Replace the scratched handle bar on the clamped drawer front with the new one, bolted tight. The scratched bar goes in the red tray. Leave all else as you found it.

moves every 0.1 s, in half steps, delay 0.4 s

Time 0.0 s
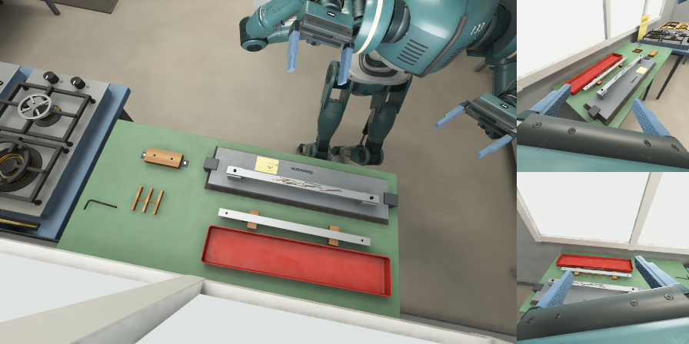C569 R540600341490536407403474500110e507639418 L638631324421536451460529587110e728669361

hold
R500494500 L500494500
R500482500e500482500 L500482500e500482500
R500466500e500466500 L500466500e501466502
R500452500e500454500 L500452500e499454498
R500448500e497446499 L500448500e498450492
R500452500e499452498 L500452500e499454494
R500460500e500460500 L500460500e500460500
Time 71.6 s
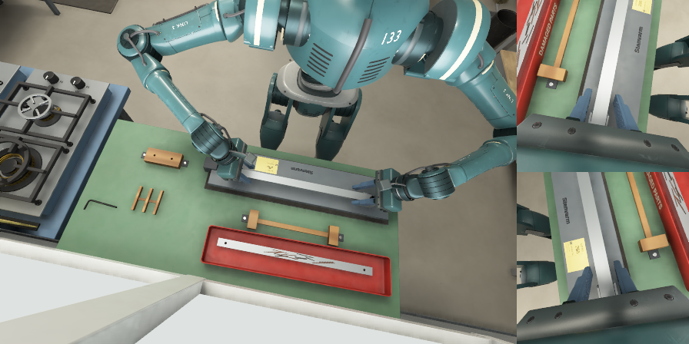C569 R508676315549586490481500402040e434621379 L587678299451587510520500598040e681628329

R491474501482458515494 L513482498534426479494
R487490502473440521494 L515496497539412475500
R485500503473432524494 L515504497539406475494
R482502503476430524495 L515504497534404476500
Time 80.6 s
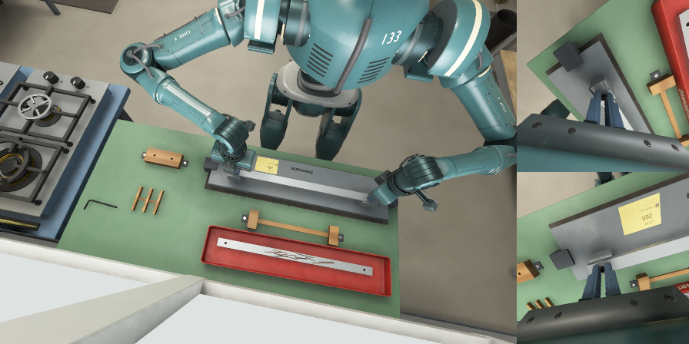C569 R496674317500600500588500453009e438624366 L600676297500600500407500463009e672629318

R497500500501624502500 L498502501500620500500
R497500500500622503500 L498502501500620500500
R497500500500622503500 L498502501500622500500
R497500500500622500500 L498502501499620498500
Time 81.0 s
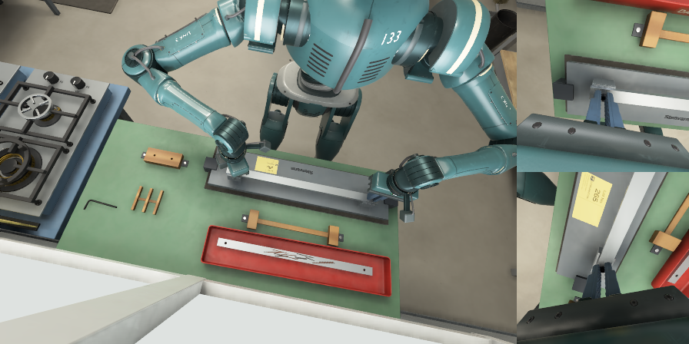C569 R496675317501600500519500402009e439625366 L600676297500600500413500549009e673625317

R497500500500620500500 L498502501499618498500
R497500500500622503500 L498502501500620500500
R497500500500622503500 L498502501500620500500
R498500501500620500500 L498502501499620498500
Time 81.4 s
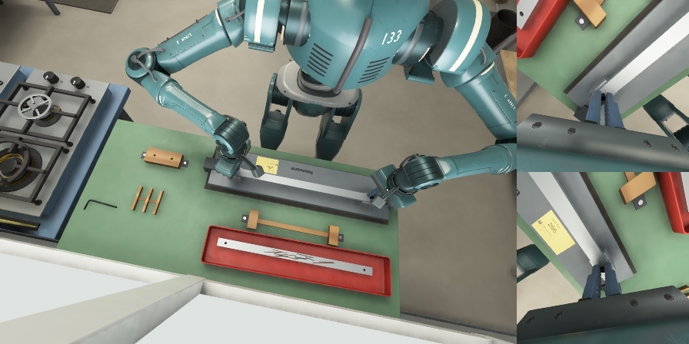C569 R496675317500600500435500424009e439628367 L600676297500600500484500599009e673623316

R498502501500620500500 L498502501499620498500
R498502501501620502500 L498502501500620500500e502484496
R498502501501620502500 L498502501502620499500
R498502501501620502500 L498502501499620498500
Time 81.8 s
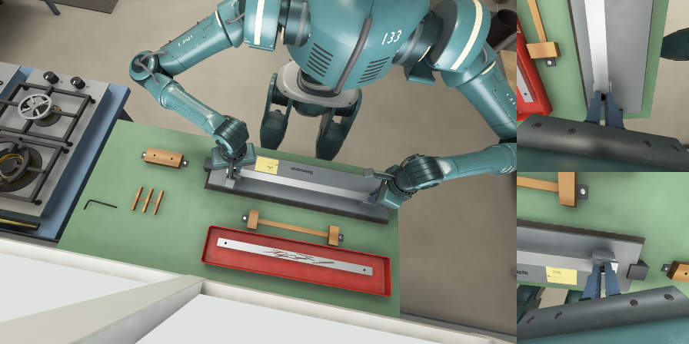C569 R496675317500600500400500504009e440631368 L600676297500600500567500575009e673620316

R498502501501620502500e504510502 L498502501499620498500
R497502502501612502500 L498502501500612500500
R497502502500570500500 L498502501500572500500
R498502501500526500500 L498502501500526500500
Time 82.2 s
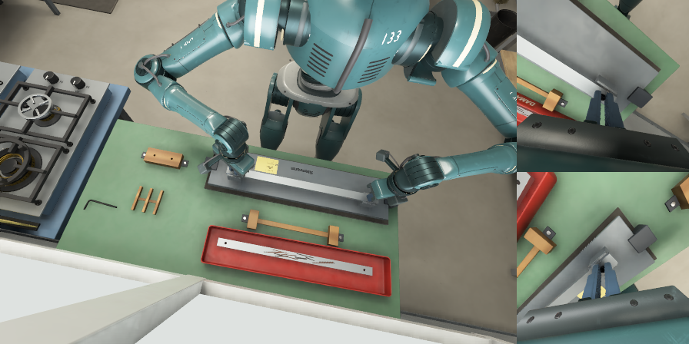C569 R496675317500600500440501580009e442635368 L600676296500600500600500495009e674618315

hold
hold
L500500500500500500500
hold
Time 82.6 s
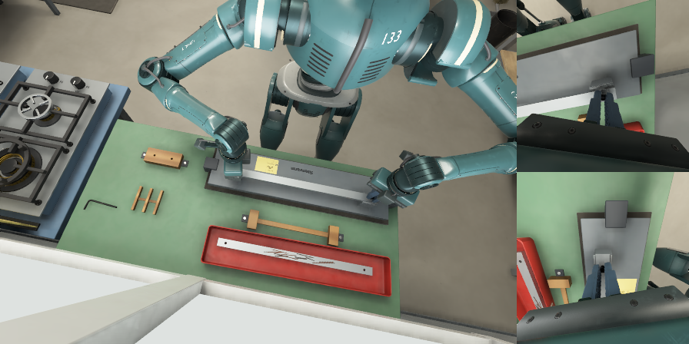C569 R496675317501600499500501600009e442636369 L600676296500600500577500436009e674616314

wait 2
R497502502501450502510 L498500501500450500510
R497502502501400502506 L498500501500400500506
R500500500500380500500 L498502501501380502500
R502500499500378500500 L500500500501380502500
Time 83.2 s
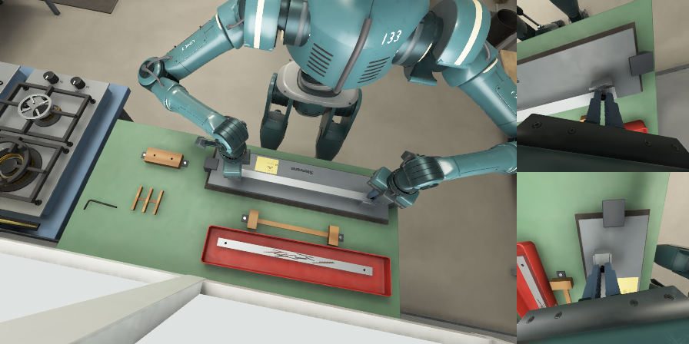C569 R496675317501600499501501600009e442636369 L600676296500600500576500435009e674616314

R502498499500380500500 L502500499501380502500
R500498500502380499500 L500500500501380502500
R500500500502380499500 L500500500503380500500
R499500498499380498500 L500500500502380499500e497506500
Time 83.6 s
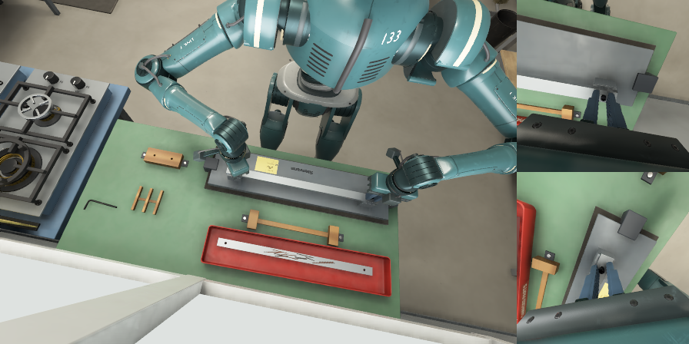C569 R495675317500600500437500578015e441633368 L600676297500600500600500499015e673619315

R499500498499380498500 L500500500500380500500
R500500500500380500500 L500500500500380500500
R500500500500380500500 L500500500501380502500
R500498500500380500500 L500500500501380502500
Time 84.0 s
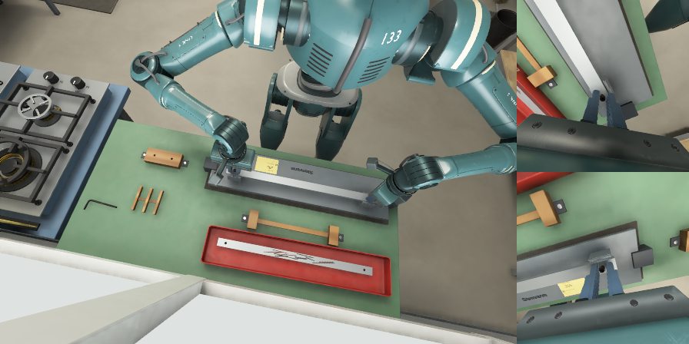C569 R495675317500600500400500499015e440629367 L600676297500600500564500577015e673621316

R501500502500380500500 L500500500500380500500
R500500500500380500500 L500500500500380500500
R500500500502380499500 L500500500500380500500
R500500500502380499500 L500500500501380502500e500508503
